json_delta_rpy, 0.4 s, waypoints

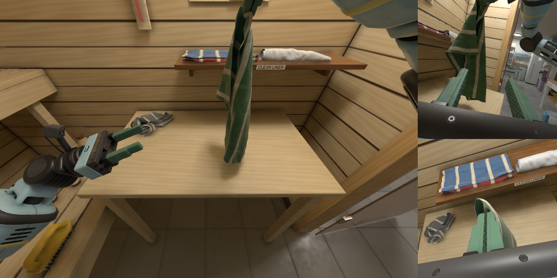R 598 -82 1272, 82 -1 -57, -2 -100 -1, 2. L 474 178 1034, 30 -92 26, -95 -31 -1, 59. Base. Head 0 42. Camera 216 0 1262, 74 0 -67, 0 -100 0

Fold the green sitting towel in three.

{"right": {"position": {"x": 13.2, "y": 2.2, "z": -5.2}, "rotation": {"roll": 0.2, "pitch": 2.9, "yaw": -15.6}, "grip": 0.01}, "left": {"position": {"x": 0.2, "y": -0.3, "z": 0.2}}, "head": {"pan": -0.1, "tilt": 0.0}}
